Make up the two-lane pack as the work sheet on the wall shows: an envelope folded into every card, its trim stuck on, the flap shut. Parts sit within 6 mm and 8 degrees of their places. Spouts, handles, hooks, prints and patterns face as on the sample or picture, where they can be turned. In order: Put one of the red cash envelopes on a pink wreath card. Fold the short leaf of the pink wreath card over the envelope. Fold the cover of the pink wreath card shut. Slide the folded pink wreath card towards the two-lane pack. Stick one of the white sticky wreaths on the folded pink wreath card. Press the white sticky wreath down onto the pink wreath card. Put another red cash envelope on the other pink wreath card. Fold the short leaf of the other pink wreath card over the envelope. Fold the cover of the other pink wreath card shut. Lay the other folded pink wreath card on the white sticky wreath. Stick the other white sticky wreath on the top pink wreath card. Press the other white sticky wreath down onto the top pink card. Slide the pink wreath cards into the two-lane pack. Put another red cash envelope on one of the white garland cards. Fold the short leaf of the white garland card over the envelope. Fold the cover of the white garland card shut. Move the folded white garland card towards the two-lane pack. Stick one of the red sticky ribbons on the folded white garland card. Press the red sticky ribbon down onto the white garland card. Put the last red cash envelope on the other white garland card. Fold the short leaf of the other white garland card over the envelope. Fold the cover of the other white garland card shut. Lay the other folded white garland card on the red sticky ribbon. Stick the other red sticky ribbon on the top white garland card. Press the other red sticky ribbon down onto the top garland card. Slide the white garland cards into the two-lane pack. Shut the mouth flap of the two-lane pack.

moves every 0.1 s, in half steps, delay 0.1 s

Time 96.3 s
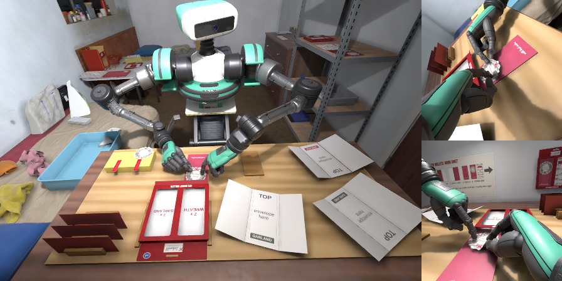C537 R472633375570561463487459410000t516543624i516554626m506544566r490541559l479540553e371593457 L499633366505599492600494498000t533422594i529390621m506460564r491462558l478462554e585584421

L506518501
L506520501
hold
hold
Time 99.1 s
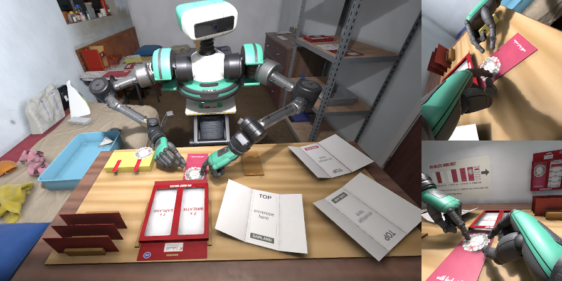C537 R464630379570560463487459410006t515531625i516561626m506544574r490541566l478539559e367588465 L499634367502600492600498497000t533422594i530388621m506460564r491462558l478462554e586586422

hold
Li496517505
hold
R501502496
Li496517505
Li496518504
hold
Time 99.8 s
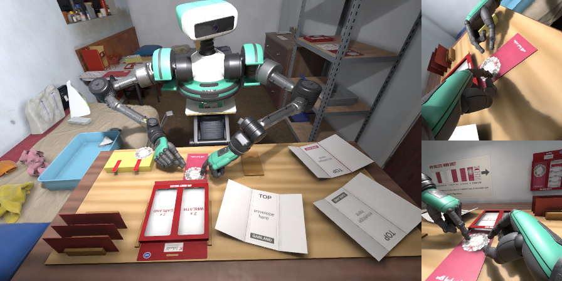C537 R464630378570560463487459410005t515532624i516561626m506544574r490541566l479540560e367588464 L499634367502600492600498497000t533422594i529389621m506460564r491462558l478462554e586586422

Li496518504
hold
R497496496503500504500t500495500i499505500 L504508499i497517504
R489488496509502509500t500494500i499507500 L496492503i497517504
R480478491517506516500 L491484506
R475468484522508521500i500503500 L488486504i499511502
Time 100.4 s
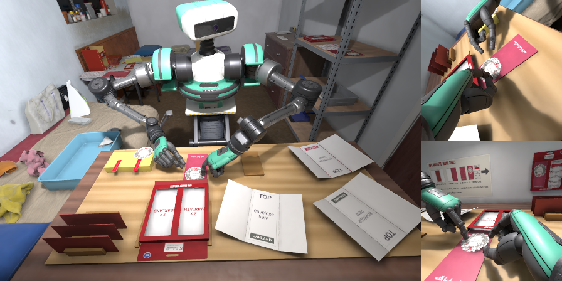C537 R463629378569563464488461409011t515529625i515565626m506544574r490541566l479540560e367587465 L499633367503600492600497497000t533422594i526398623m506460564r491462558l478462554e586585421

R474464478524508524500 L486488504i501497500
R468458477527508530500 L484492503i502490498
R457448483530508536500 L476500502i503486497
R448438478531504542500e504462473 L474510500i502488497
